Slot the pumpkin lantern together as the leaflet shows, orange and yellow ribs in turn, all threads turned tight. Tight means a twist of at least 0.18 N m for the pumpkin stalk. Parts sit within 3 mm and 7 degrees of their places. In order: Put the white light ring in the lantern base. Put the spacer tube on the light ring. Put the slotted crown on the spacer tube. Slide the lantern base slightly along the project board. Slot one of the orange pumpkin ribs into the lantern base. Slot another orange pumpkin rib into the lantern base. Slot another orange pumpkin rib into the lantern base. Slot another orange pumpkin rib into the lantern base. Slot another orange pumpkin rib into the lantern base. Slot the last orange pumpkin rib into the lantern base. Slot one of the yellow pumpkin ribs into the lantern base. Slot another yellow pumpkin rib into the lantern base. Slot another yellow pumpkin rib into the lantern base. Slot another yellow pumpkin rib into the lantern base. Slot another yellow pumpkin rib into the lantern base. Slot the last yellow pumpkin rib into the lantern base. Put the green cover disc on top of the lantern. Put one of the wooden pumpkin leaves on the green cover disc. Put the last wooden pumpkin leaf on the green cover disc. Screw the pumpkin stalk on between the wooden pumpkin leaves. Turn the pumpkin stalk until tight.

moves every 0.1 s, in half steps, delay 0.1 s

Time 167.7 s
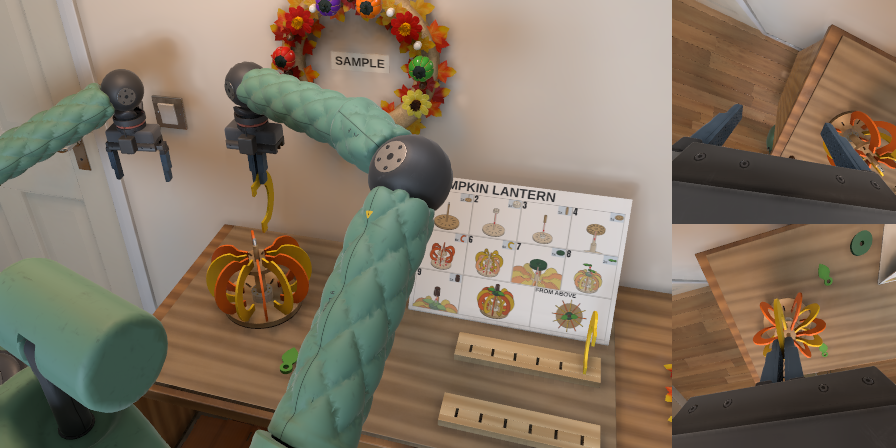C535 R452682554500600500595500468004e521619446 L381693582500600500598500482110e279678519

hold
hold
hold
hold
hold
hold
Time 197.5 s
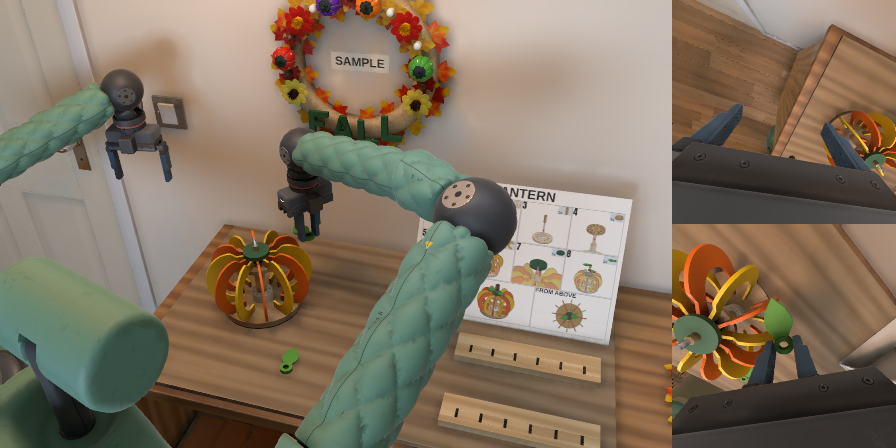C535 R473713547500600500579500561025e543634442 L381693582500600500598500482110e279678519

R408462471500438500500e464508531
R421478474500446500500e466512532
R436492477498460501500e472516529
R452498482498474501500
R476500489501488502500
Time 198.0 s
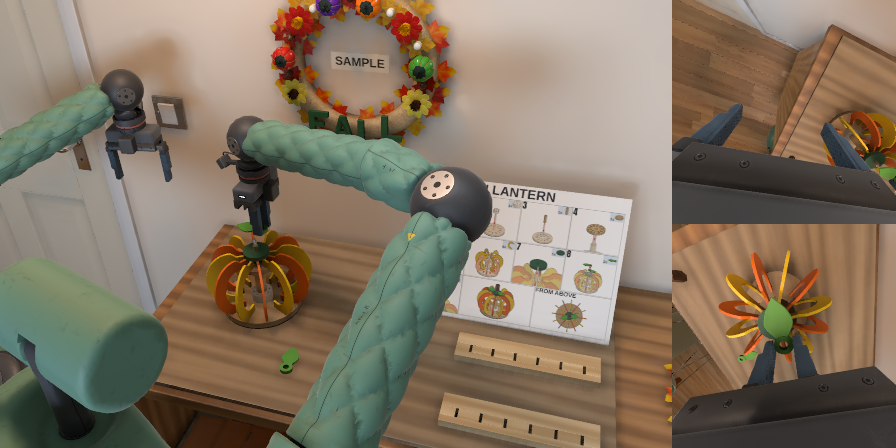C535 R451704540500600500537500593025e535633447 L381693582500600500598500482110e279678519

R493500495
hold
hold
hold
hold
hold
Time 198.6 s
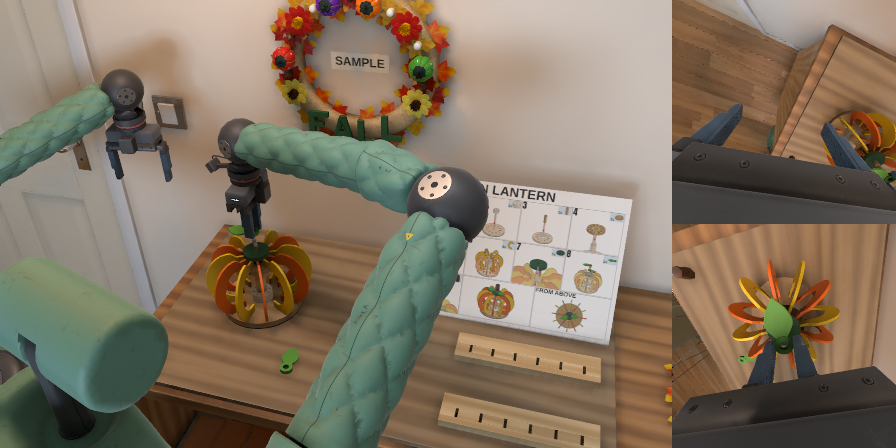C535 R447705539500600500532500595025e535634448 L381693582500600500598500482110e279678519

hold
R500508497501498504500
R500520497503496508500
R500524497502498506500
R499520496
R499512496
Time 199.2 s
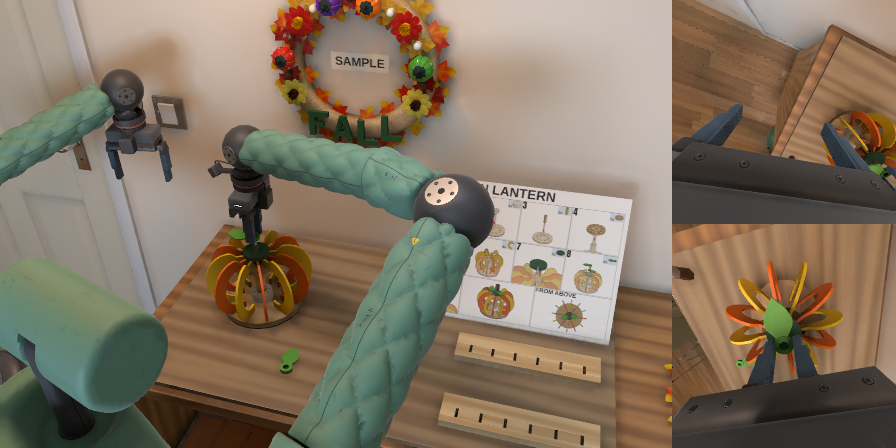C535 R447708539496600501530500595025e537637448 L381693582500600500598500482110e279678519

hold
hold
hold
hold
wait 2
R500504497e491510512
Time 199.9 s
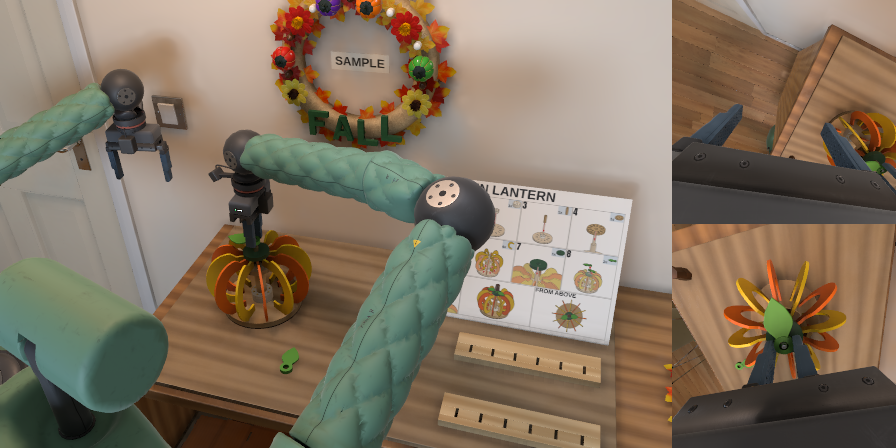C535 R447710539496600501530500595025e538638448 L381693582500600500598500482110e279678519

R503514498e493514513
R503520498e496520514
R500522497e494522515
R500514497
hold
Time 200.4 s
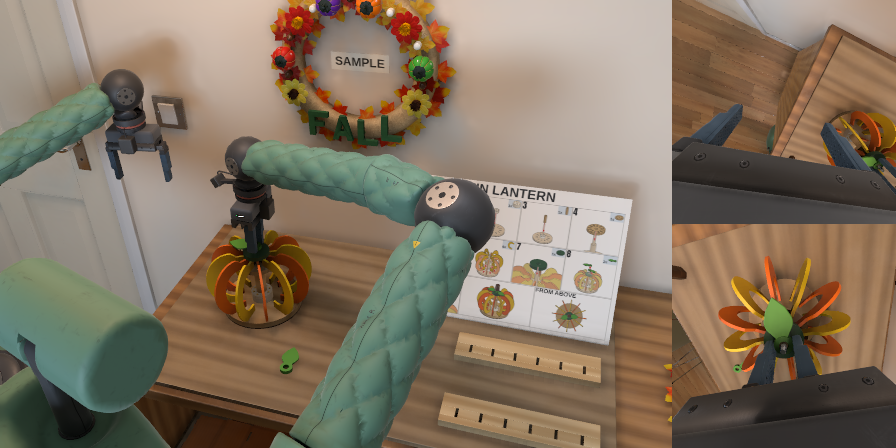C535 R447715539496600501530500595025e538640449 L381693582500600500598500482110e279678519

hold
hold
hold
R500496497500500500511
hold
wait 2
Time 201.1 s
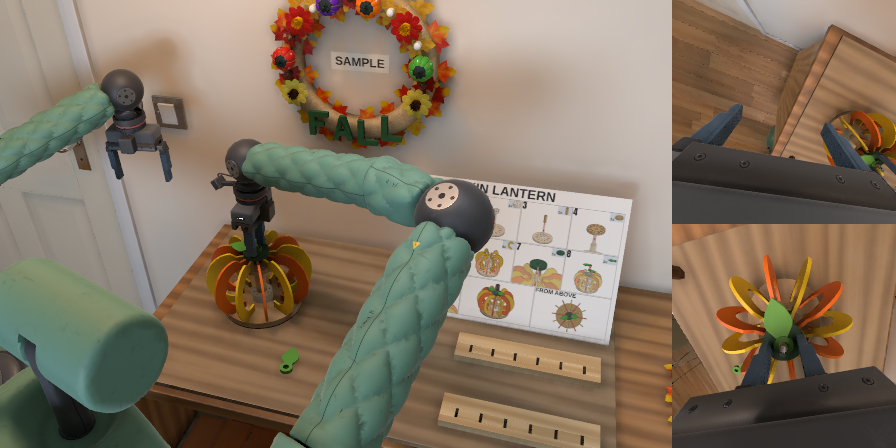C535 R448715539496600501530500595036e538640449 L381693582500600500598500482110e279678519

R502482496501498502500
R503456495500494500500
R508440478500482500500e502488493
R517440454502460499500e521490478
R527460428502442499510e542504469
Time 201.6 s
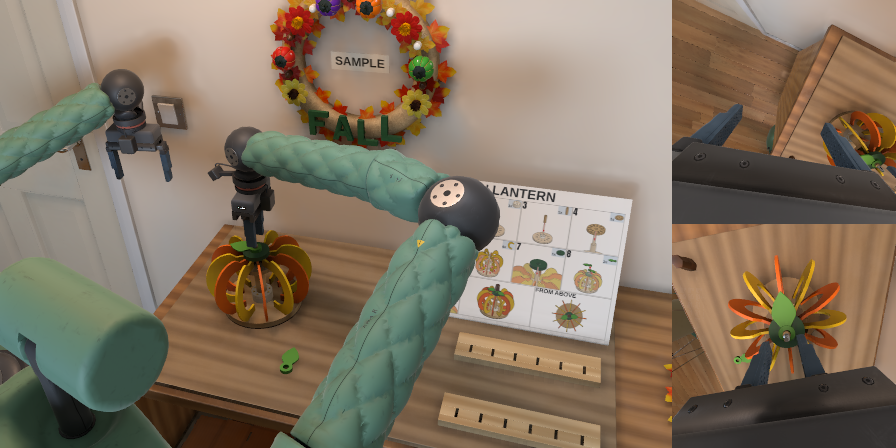C535 R449707537496600501520500598036e539637447 L381693582500600500598500482110e279678519

R532488408500432497500e554522468
R531516404499428498500e559538471
R528546404499426498500e559548474
R525564409500428497500e555558479
R523576410500428497500e552564482
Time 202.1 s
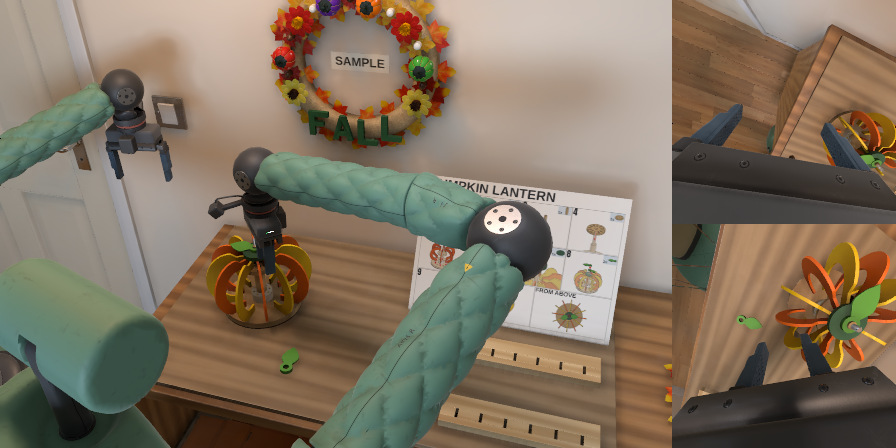C535 R457710513498600499457499590046e555641435 L381693582500600500598500482110e279678519

R523582416499428498500e548566483
R520586423500428500500e542566485
R518582432502434499500
R516576439502444499500
R513564452500460500500
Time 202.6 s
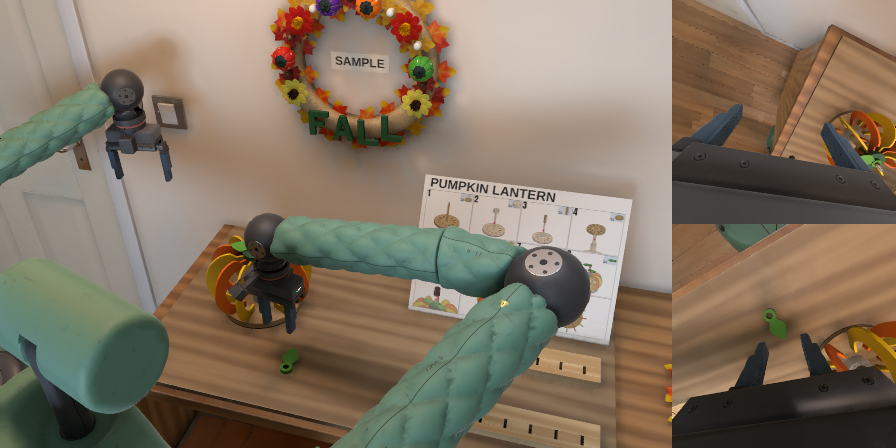C535 R462733493500600500411500545046e568657429 L381693582500600500598500482110e279679519

R509550463500476500500
R506530475500486500500e509522498
R503510488
hold
hold
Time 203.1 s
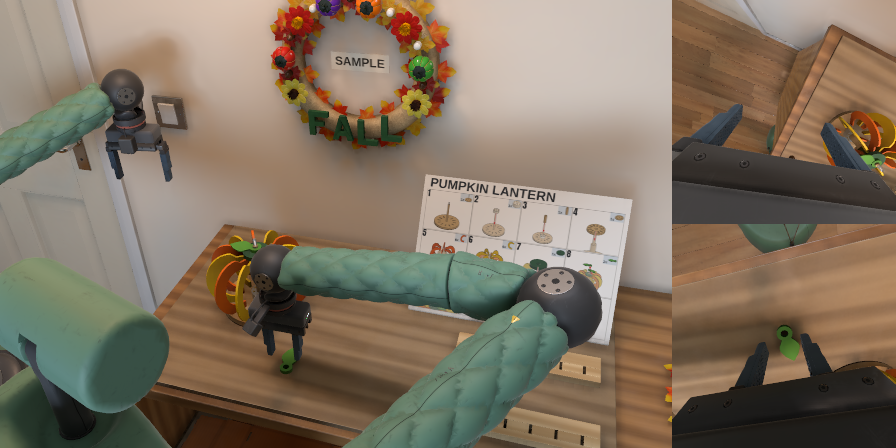C535 R464743486500600500404500529046e573664426 L381693582500600500598500482110e279678519

hold
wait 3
R498518497502496499500
R498538497502490499500
R500544497500488500500
R500534497500492500500
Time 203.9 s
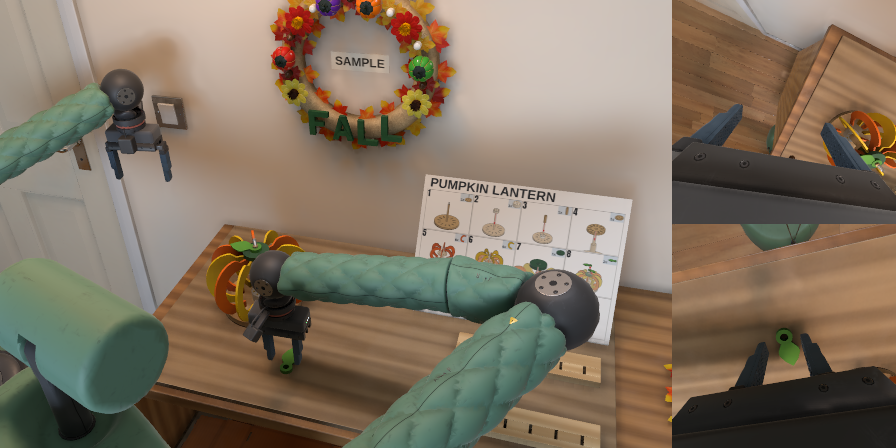C535 R464747486500600500403500526046e573667427 L381693582500600500598500482110e279678519

R499522496500496500500
R498508497500498500460
R499500498500498500460
R500498497500500500460
hold
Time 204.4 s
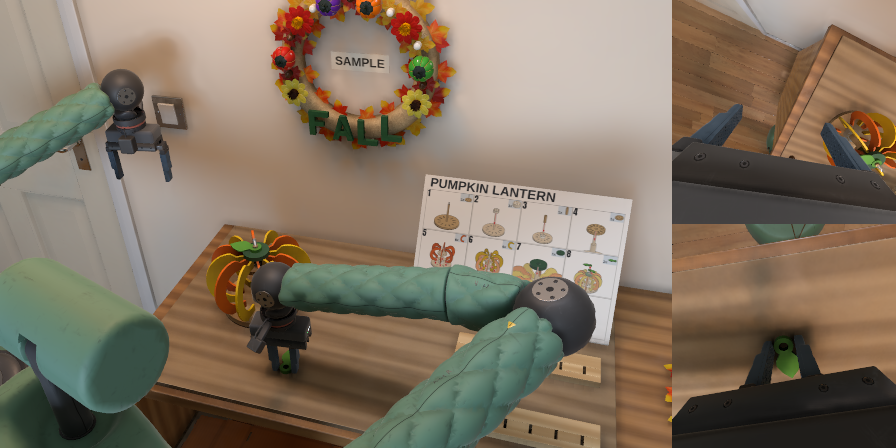C535 R464753486500600500402500522025e572671429 L381693582500600500598500482110e279678519

R502494499
R500470500501504502500e494482499
R498442507501510502500
R493412526500522500500
R486394547500536500500
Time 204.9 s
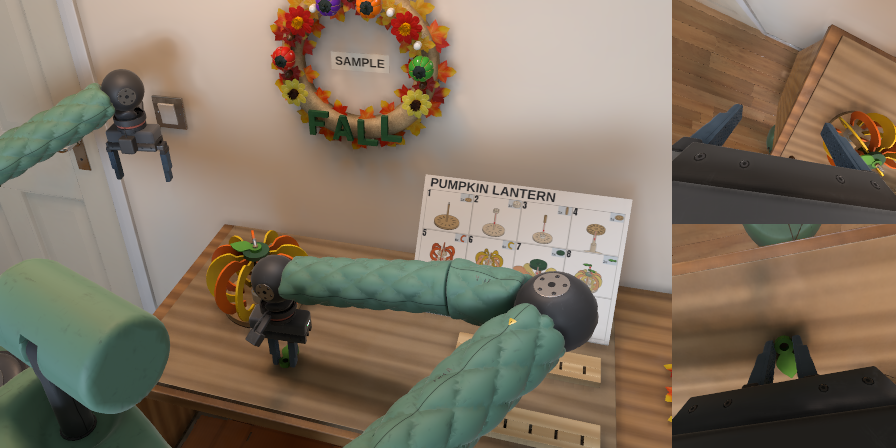C535 R464747487500600500403500526025e572667427 L381693582500600500598500482110e279679519

R480388565500546500500e460440527
R478390576500552500500e448436534
R474398587502558499500e440440540
R473410592502564499500e432448546
R468420602500566500500e425456554
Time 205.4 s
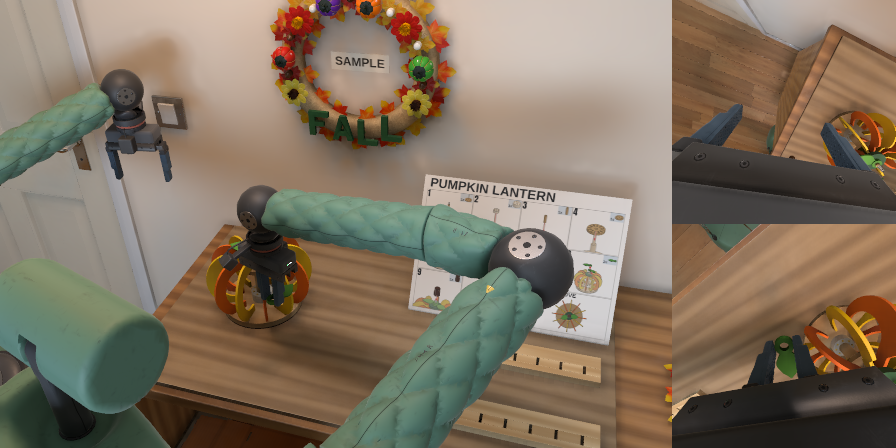C535 R458719505500600500423500564025e561650433 L381693582500600500598500482110e279679519

R466434606500564500500e419466559
R469458596502558499500e422480556
R472478584503550500500e431494552
R478492566503538500500e442502546
R486498547502522499500e456508538
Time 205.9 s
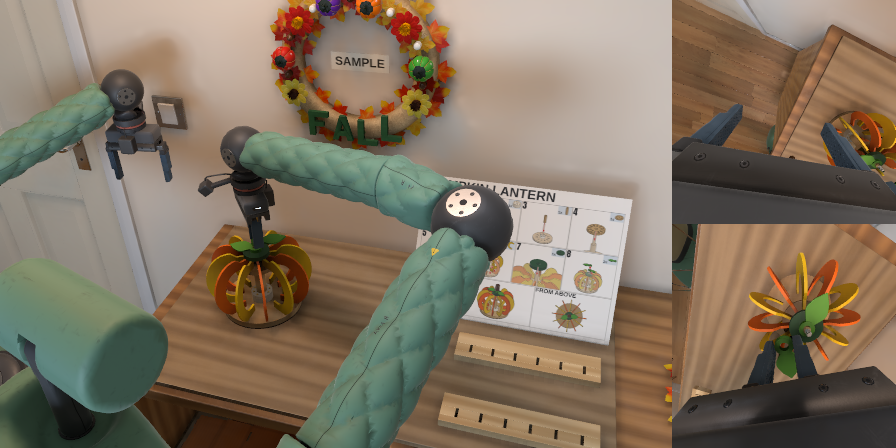C535 R449704532500600499470501595025e542640446 L381693582500600500598500482110e279679519

R493500523
R498500507503502500500
R500498497
R501496494500500500500
hold
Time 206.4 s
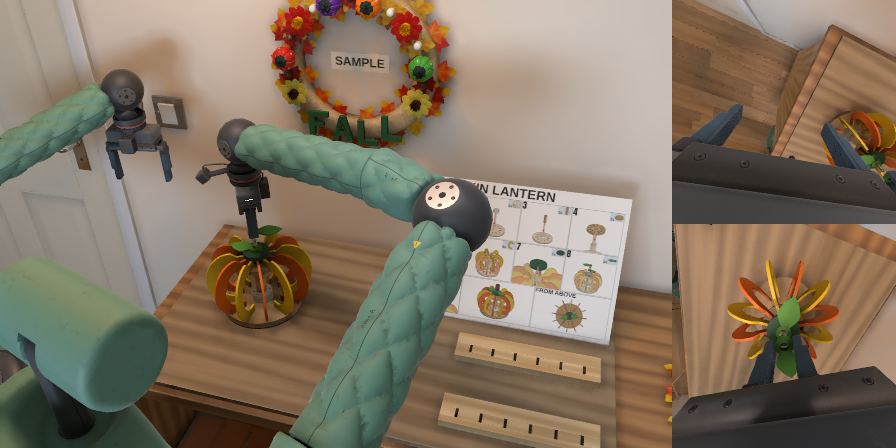C535 R447705539500600500480500598025e537640449 L381693582500600500598500482110e279678519

hold
R500498497
hold
hold
R500508497502496496500
R500518497502492493500
